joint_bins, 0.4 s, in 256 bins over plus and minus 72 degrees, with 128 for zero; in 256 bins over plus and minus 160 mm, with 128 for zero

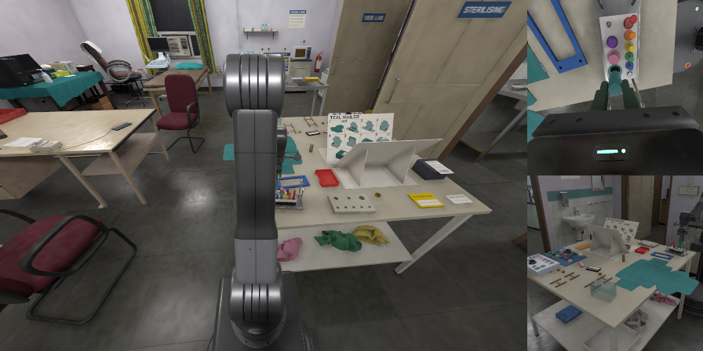R joints 4 33 91 0 57 93, 516 -101 128, 0 0 -100, -99 13 0, 22. Torso joints 443. Base. Head -4 40. Camera -83 -6 674, 76 -5 -65, -7 -100 0

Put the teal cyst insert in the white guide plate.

128 130 129 128 125 127 1 128 128 128 128 128 128
